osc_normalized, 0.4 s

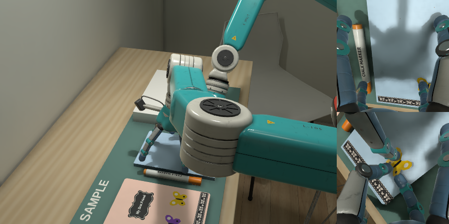R 447 10 36, 9 58 -81, 8 -82 -57, 9, tips 0 -11 122, 79 0 120, 0 12 122, -79 0 120. L 511 87 44, 12 14 -98, 76 -65 0, 126, tips 0 73 123, 73 0 123, 0 -73 123, -73 0 123. Camera 297 727 625, 26 -78 -57, -95 -32 0

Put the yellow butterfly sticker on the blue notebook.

[0.004, -0.012, 0.011, -0.062, -0.004, 0.000, 0.59, 0.000, -0.006, 0.001, 0.046, 0.000, -0.033, 0.000, 0.029, 0.008, -0.046, 0.000, -0.033, 0.000, 0.000, 0.000, 0.000, 0.000, 0.000, -1.00, 0.000, 0.000, 0.000, 0.000, 0.000, 0.000, 0.000, 0.000, 0.000, 0.000, 0.000, 0.000]
